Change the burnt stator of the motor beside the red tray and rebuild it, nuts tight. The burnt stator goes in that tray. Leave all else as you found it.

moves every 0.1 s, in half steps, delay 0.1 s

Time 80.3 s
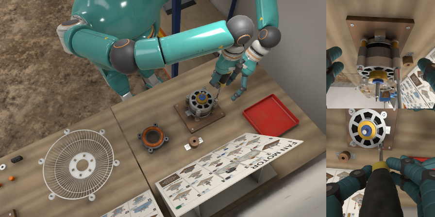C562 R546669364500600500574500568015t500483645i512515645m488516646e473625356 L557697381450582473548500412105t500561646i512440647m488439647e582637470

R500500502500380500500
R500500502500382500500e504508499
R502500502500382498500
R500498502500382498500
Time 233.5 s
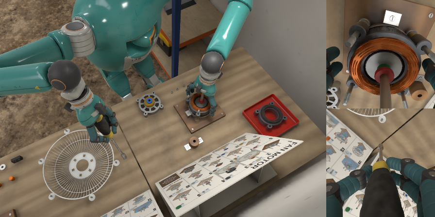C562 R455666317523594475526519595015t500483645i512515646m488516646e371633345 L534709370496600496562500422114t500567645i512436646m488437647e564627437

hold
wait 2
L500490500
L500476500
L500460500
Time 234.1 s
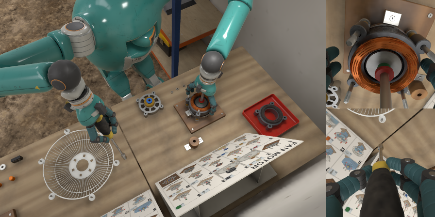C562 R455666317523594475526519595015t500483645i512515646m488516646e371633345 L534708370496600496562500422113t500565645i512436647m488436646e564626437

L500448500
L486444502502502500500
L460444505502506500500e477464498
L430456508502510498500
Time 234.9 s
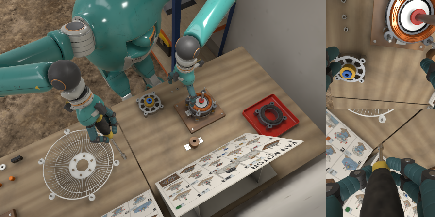C562 R455666317523594475526519595015t500483645i512515646m488516646e371633345 L512693373499600498554499416113t500565645i512436647m488436646e555616434

L397530512502510498500
L405546513
L415558511500504500500e446514457
L435556510500502502500e453516464
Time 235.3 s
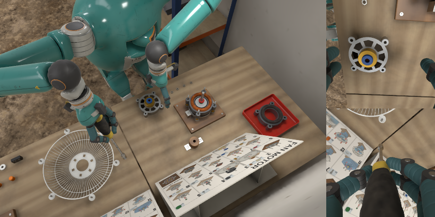C562 R455666317523594475526519595015t500483645i512515646m488516646e371633345 L490701375501600500549499413113t500565645i512436647m488436646e542616424

L456544506500500502500
L474526505
L490510502
hold
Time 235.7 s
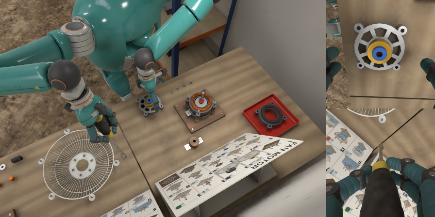C562 R455666317523594475526519595015t500483645i512515646m488516646e371633345 L482709376500600500548500412113t500565645i512436647m488436646e534619418

hold
hold
L500500500
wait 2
L498518502
L497538505
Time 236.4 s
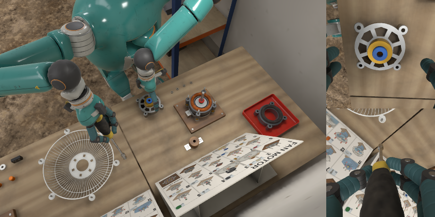C562 R455665317523594475526519595015t500483645i512515646m488516646e371633345 L482709376500600500548500413113t500565645i512436647m488436646e534619418

L497554505
L498558502
L500548502
L500532502
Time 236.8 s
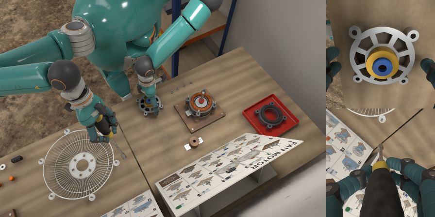C562 R455666317523594475526519595015t500483645i512515646m488516646e371633345 L481721377500600500549500413113t500565645i512436647m488436646e533624415

L500518502
L498506500
hold
hold
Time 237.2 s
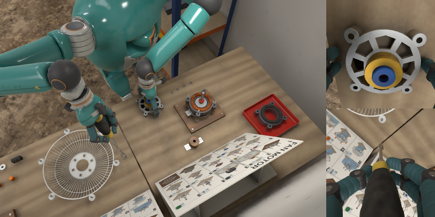C562 R455665317523594475526519595015t500483645i512515646m488516646e371633345 L481724377500600500548500413113t500565645i512436647m488436646e533626414

hold
Lt500491500i500508500m500509500
Lt500488500i500512500m500512500
Lt500489500i500512500m500512500
Lt500499500i500512500m500512500
Lt500508500i500512498m500512498
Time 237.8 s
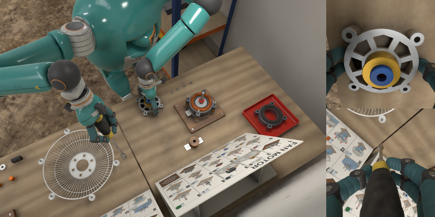C562 R455666317523594475526519595015t500483645i512515646m488516646e371633345 L481724377500600500548500413093t500556645i512446647m488446646e533626414

Lt500492502i500508501m500510501
Lt500471500i500514500m500515500
Lt500456497i500520500m500521500
L500494500t500460496i500522498m500524498
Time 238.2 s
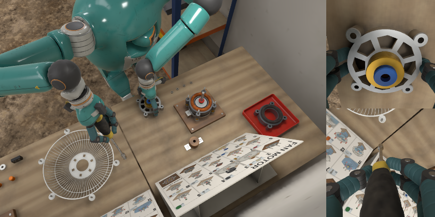C562 R455666317523594475526519595015t500483645i512515646m488516646e371633345 L481724377500600499548499413088t500556646i512452647m488451647e533626414

L500484500t500458493i500530496m500532496
L500466500i500532495m500534495
L502450500
L504430499t500461493
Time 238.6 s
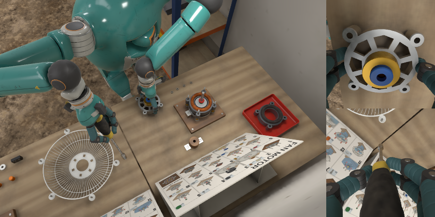C562 R455666317523594475526519595015t500483645i512515646m488516646e371633345 L481719377500600500549500413087t500554646i512451647m488450647e534623416

L504408497
L516398497
L533400494
L555410490
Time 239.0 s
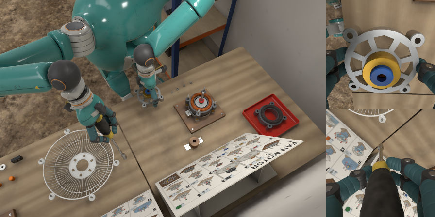C562 R455665317523594475526519595015t500483645i512515646m488516646e371633345 L483702377500600500548500413087t500554645i512451647m488450647e536616420

L573424489
L587436486e542482543
L595450487500498498500
L601466486
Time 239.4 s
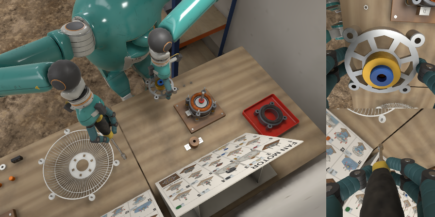C562 R455666317523594475526519595015t500483645i512515646m488516646e371633345 L497685375499600500548500412087t500554645i512451647m488450647e545611430

L605482485
L605494485
L603498484
L587500486
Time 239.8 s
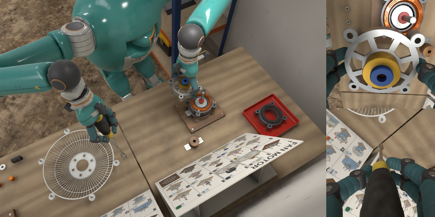C562 R455666317523594475526519595015t500483645i512515646m488516646e371633345 L519680372500600500549500413087t500554645i512451647m488450647e555613437

Rt500521491m500484494 L564500493
L536500496
L514498498500498498500
hold
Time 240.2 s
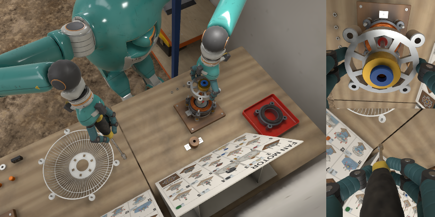C562 R455665317523594475526519595015t500483645i512515646m488516646e371633345 L534680370499600500549500413087t500554645i512451647m488450647e560616439

Rt500520491i500484493
Rm500485494
Rt500519491
hold
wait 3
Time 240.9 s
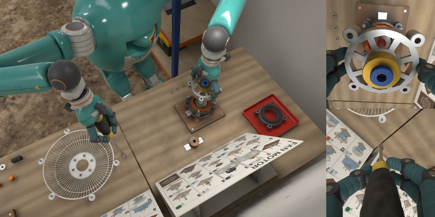C562 R455666317523594475526519595015t500483645i512515646m488516646e371633345 L534680370500600500550500413087t500554645i512451647m488450647e560616439

hold
L500512498500500502500
L502526498499498506500
L502534498
L502530500
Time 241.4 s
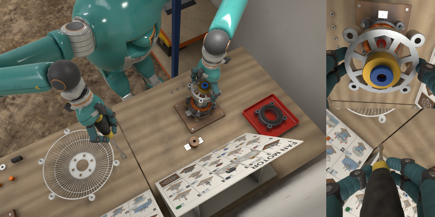C562 R455666317523594475526519595015t500483645i512515646m488516646e371633345 L534684369498600500550501414087t500554645i512451647m488450647e561617439

L498518500
hold
L500500500
hold
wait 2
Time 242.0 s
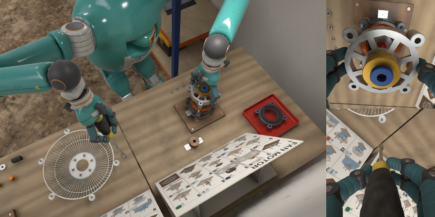C562 R455666317523594475526519595015t500483645i512515646m488516646e371633345 L534687369497600500550501414087t500554645i512451647m488450647e562619438

L500506502
L500512502502500500500
L500518502e497502494
L500518500
L500518500
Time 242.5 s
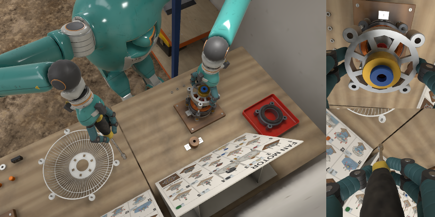C562 R455666317523594475526519595015t500483645i512515646m488516646e371633345 L534690369498600501550502414087t500554645i512451647m488450647e562620438

L500520502
L500520500
L500520500
L500520500
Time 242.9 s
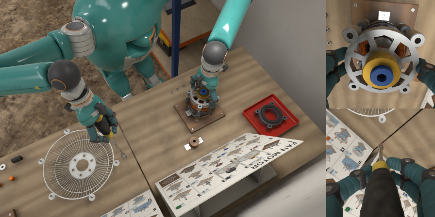C562 R455666317523594475526519595015t500483645i512515646m488516646e371633345 L534694369498600500550502414087t500554645i512451647m488450647e562622437

L500524500
L500526500
L498528500
L498524502
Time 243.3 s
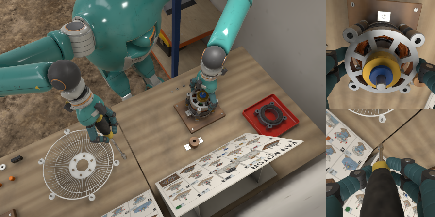C562 R455666317523594475526519595015t500483645i512515646m488516646e371633345 L534700369498600500550502414087t500554645i512451647m488450647e563624436

L500518502
L500508500
hold
hold
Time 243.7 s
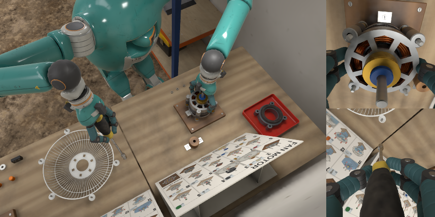C562 R455665317523594475526519595015t500483645i512515646m488516646e371633345 L534704369498600500550501414087t500555645i512451647m488451647e563626435

L500504500t500470498i500524498m500525498
Lt500490501i500508500m500509500
Lt500501500i500499500m500499500
Lt500502500i500498500m500498500
Lt500503500i500497500m500497500
Lt500503500i500496500m500496500
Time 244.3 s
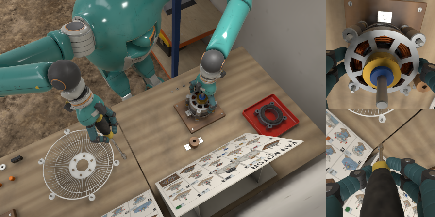C562 R455666317523594475526519595015t500483645i512515646m488516646e371633345 L534704369498600500550502414092t500557645i512449647m488448647e563626435

Lt500503500i500495500m500495500
Lt500501500m500497500
Lt500499500i500498500
Lt500498500
L500496500
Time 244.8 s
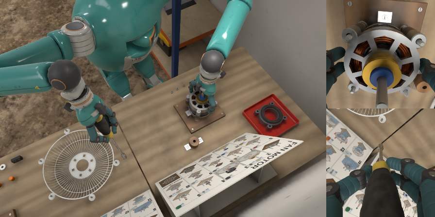C562 R455666317523594475526519595015t500483645i512515646m488516646e371633345 L534704369498600500550501414099t500560645i512444647m488444647e563626435

L500484500
L500470500t500499500
L500462500
L500464500
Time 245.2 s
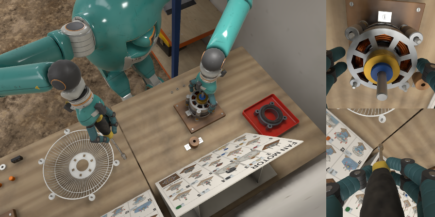C562 R455666317523594475526519595015t500483645i512515646m488516646e371633345 L534701369498600500551501414097t500558645i512444647m488444647e563625436

L500480500
hold
hold
hold
hold
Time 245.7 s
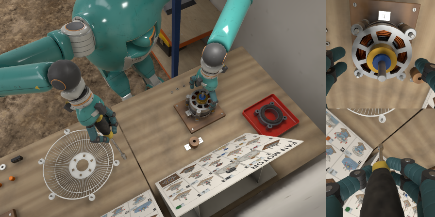C562 R455666317523594475526519595015t500483645i512515646m488516646e371633345 L534696370498600500550501414097t500558645i512444647m488444647e562623437

L500484500t500491501i500508500m500508500
L498468500t500488501i500512500m500512500
L484460511t500489500i500512498m500512498
L462462527t500493499i500512492m500512492e491466516
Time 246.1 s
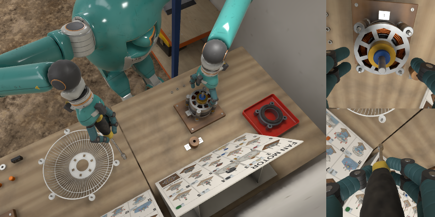C562 R455666317523594475526519595015t500483645i512515646m488516646e371633345 L534692370498600500550501414080t500549646i512452647m488452647e562621437

L437476544t500496497i500512486m500512486e486462515
L419498557500502498500t500496496i500512486m500512486
L416512562500502498500t500494492i500511491m500511491
L423520556t500491489i500511496m500511496
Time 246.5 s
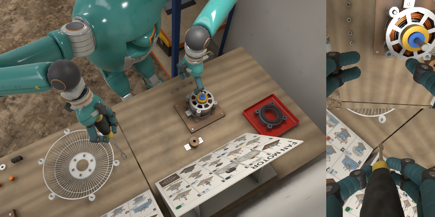C562 R455665317523594475526519595015t500483645i512515646m488516646e371633345 L519689380499600500550500413058t500543643i512468633m488468633e560614441

L443526543t500489488i500510499m500510499
L461532529502502500500t500491492i500505500m500505500
L475534519t500493496i500505500m500505500
L482538511t500494499i500505500m500505500
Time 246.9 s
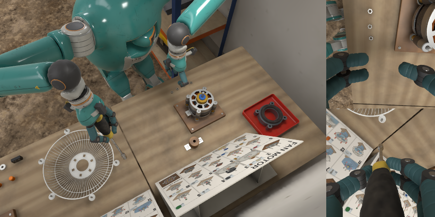C562 R455666317523594475526519595015t500483645i512515646m488516646e371633345 L508695388500600500549500413036t500530630i512478631m488478631e557612439

L487540508t500495500i500504500m500504500
L491542508t500493500e493510485
L493540505t500496499i500501499m500501499
L493540505t500490496i500506497m500506497
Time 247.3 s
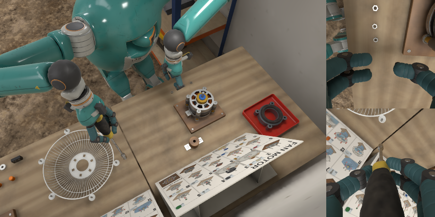C562 R455666317523594475526519595015t500483645i512515646m488516646e371633345 L506704390500600500549500413024t500523629i512482631m488482631e556615435

L495542505t500498500i500501500m500501500
L495542505t500495498i500505498m500505498
L493542505t500501502i500497501m500497501
L495542505
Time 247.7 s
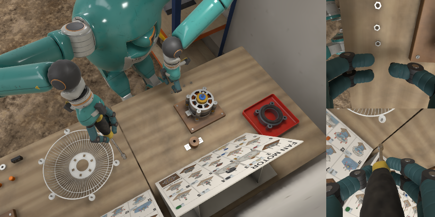C562 R455665317523594475526519595015t500483645i512515646m488516646e371633345 L504714391500600500549500413016t500518628i512485629m488485629e555619431

L495542505i500497502m500497502
L494542503
L494538503
L494532503
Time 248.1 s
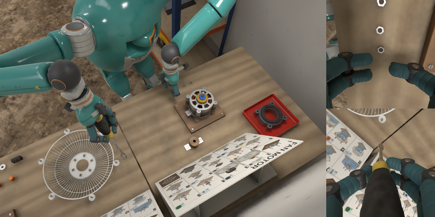C562 R455665317523594475526519595015t500483645i512515646m488516646e371633345 L504722392501600500549500413020t500519629i512482631m488482631e554623429

L496518503
hold
hold
L500500500
hold
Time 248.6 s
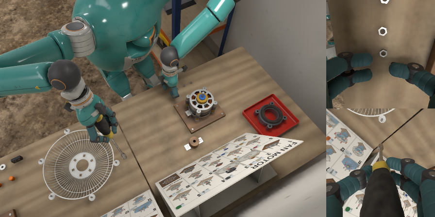C562 R455666317523594475526519595015t500483645i512515646m488516646e371633345 L503725392501600500549500413020t500519629i512482631m488482631e554625427

hold
L506500501
L511500502
hold
L502500500
hold
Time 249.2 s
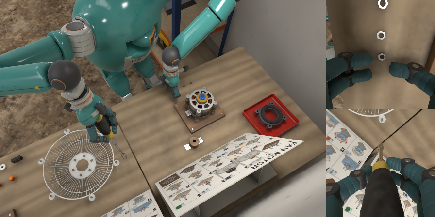C562 R455666317523594475526519595015t500483645i512515646m488516646e371633345 L504725392500600500549500413020t500519629i512482631m488482631e555625427

hold
hold
L502506500500484500500
L502514498500470500500e493500493
L502516498500476500500e495504493
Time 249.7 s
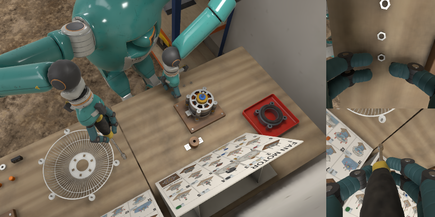C562 R455665317523594475526519595015t500483645i512515646m488516646e371633345 L505726392501600500556500417020t500519629i512482631m488482631e555625427

L502514500500490500500e497506494
L500510502e500502498
hold
hold
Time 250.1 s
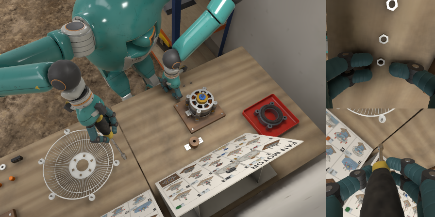C562 R455666317523594475526519595015t500483645i512515646m488516646e371633345 L505729392500600500562500422020t500519629i512482631m488482631e554626426

hold
Lt500495500i500505500m500505500
Lt500494500
Li500505500m500505500
Lt500496500i500505500m500505500
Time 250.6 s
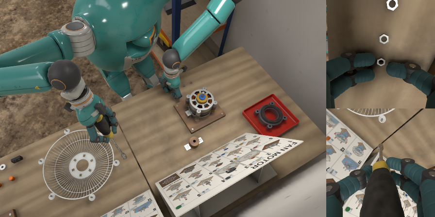C562 R455665317523594475526519595015t500483645i512515646m488516646e371633345 L505728392500600500562499421012t500515629i512486631m488486631e554626426

Li500505500m500505500
Lt500497500i500505500m500505500
Lt500497500i500506500m500506500
Lt500501500i500501500m500503500
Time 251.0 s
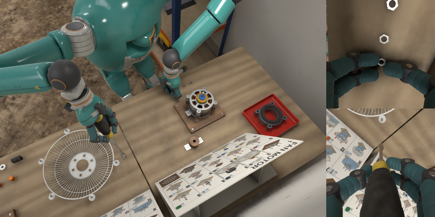C562 R455665317523594475526519595015t500483645i512515646m488516646e371633345 L505728392500600500562499421004t500512630i512490631m488491631e554626426

Lt500499499i500502498m500501499
Lt500498497i500503496m500500498
L500500500t500497498i500503498
L500494500t500496498i500504498m500502499
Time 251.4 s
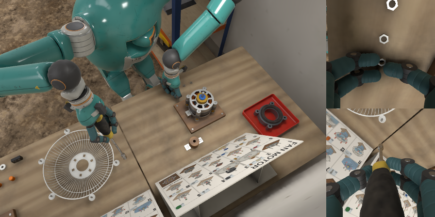C562 R455666317523594475526519595015t500483645i512515646m488516646e371633345 L505728392500600500562499421003t500512629i512491631m488494630e554626426

L500488500
L500486500i500505498
L500488500
L500492500
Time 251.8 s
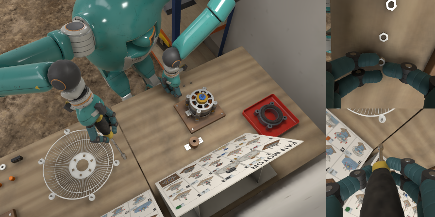C562 R455665317523594475526519595015t500483645i512515646m488516646e371633345 L505726392500600500562500422001t500511629i512490632m488495629e554625427

hold
L500500500500498500500
hold
hold
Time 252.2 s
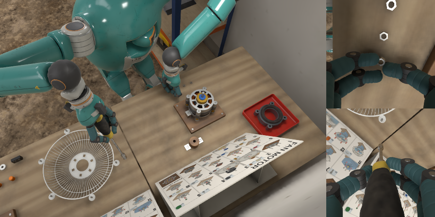C562 R455666317523594475526519595015t500483645i512515646m488516646e371633345 L505725392500600500563500422001t500511629i512490632m488495629e554624427

L502484500
L504466497
L506440491
L510420486
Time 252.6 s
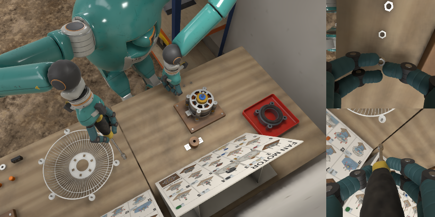C562 R455666317523594475526519595015t500483645i512515646m488516646e371633345 L505720392500600500563500422001t500511629i512490632m488495629e554622429

L513404481t500498499i500506496
L515396479
L521406470500496500500e497464527
L526424463500488500500
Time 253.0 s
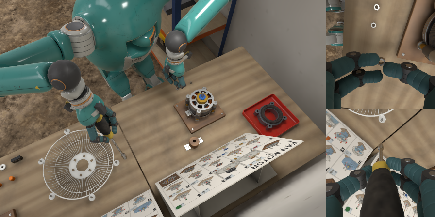C562 R455665317523594475526519595015t500483645i512515646m488516646e371633345 L508699387500600500563500422002t500511629i512490631m488496629e556615436

L531448458502464500500
L534468451502440500500
L539484446502430498500
L542492442500428498500
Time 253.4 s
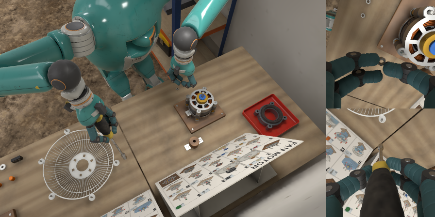C562 R455666317523594475526519595015t500483645i512515646m488516646e371633345 L514689378500600500584500446002t500512630i512491631m488496629e554611438

L544496439500428500500
L544496437500428500500
L544498437500428500500
L542502442500430498500
